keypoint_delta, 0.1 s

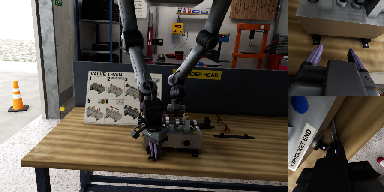R 70 478 791, 13 99 12, 69 0 -72, 12. L 178 463 1030, -12 63 -77, -99 0 16, 80. Base. Camera 495, 1 28 96, 100 -4 0

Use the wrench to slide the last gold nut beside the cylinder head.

R495499499513500490493500504 L500500500
